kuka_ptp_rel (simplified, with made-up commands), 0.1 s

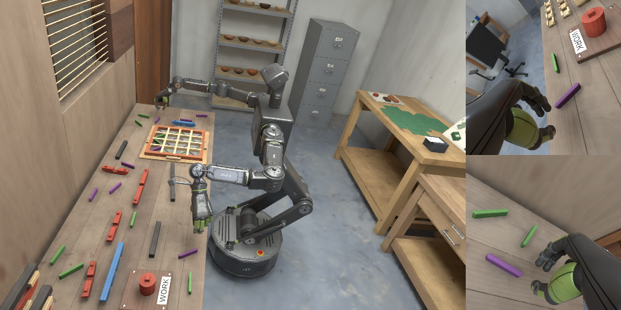R joints 82 41 -74 53 64 -62 24, 688 -381 79, -1 0 -100, 98 -18 -1, 21, tips 15 29 125, 24 65 125, 6 65 125, -10 40 66, -22 39 60. L joints 88 86 -86 88 55 -103 106, 356 651 91, 0 -1 -100, 32 -95 1, 21, tips 15 -29 125, 24 -65 125, 7 -64 125, -10 -40 66, -21 -39 59. Torso joints 372. Base. Camera 348 1477 984, -9 -83 -54, -99 1 14

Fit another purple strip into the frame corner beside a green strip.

R: GRIP(21.1)
L: PTP_REL {A1 -0.65, A2 -0.31, A3 -0.04, A4 -3.17, A5 0.16, A6 0.22, A7 0.91}
L: GRIP(20.5)
